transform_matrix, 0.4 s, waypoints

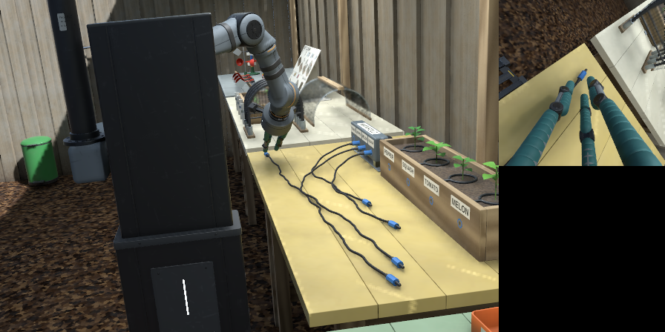R 645 -288 53, 72 10 -69, 68 10 72, 30. Base. Camera -1218 -91 526, 96 -6 -28, -9 -99 -9
matrix: -0.143 0.683 0.717 0.645 0.990 0.102 0.100 -0.288 -0.005 0.723 -0.690 0.053; gripper: 0.030
base: 0.000 0.000 0.000

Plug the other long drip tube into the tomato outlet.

matrix: -0.159 0.679 0.716 0.647 0.987 0.110 0.114 -0.287 -0.001 0.726 -0.688 0.049
base: 0.000 0.000 -0.001
